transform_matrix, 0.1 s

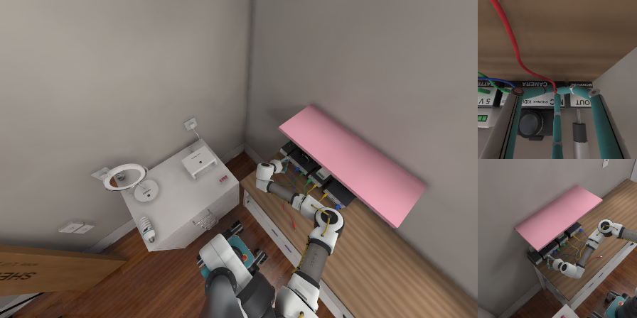R 681 206 798, 80 -4 -60, 34 86 39, 6, tips 0 -10 200, 3 4 196, -12 7 200. Base. Camera 127 47 1759, 30 35 -89, 76 -65 0
matrix: -0.501 0.339 0.796 0.681 0.512 0.858 -0.042 0.206 -0.697 0.387 -0.604 0.798; gripper: 0.006; thumb: 0.000 -0.010 0.200; index: 0.003 0.004 0.196; middle: -0.012 0.007 0.200
base: 0.000 0.000 0.000

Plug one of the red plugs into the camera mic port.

matrix: -0.496 0.340 0.799 0.691 0.514 0.857 -0.045 0.204 -0.700 0.388 -0.600 0.799; gripper: 0.002; thumb: 0.000 0.002 0.196; index: -0.007 -0.007 0.191; middle: -0.009 0.006 0.200
